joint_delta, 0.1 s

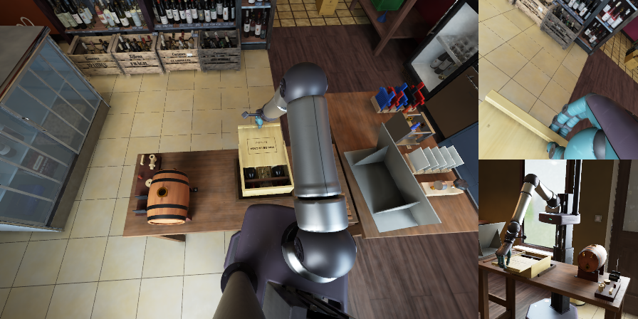R joints -21 69 0 80 -10 0 11, 615 222 94, -11 -4 -99, 94 33 -12, 8, tips 16 40 123, 24 63 126, 7 63 126, -10 43 56, -22 42 51. Torso joints 926. Base. Camera 5 171 940, 42 11 -90, 25 -97 0

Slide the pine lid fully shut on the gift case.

R480462477618512422507492t502515494i498486495m499486493r500500500l501499501 B500500500
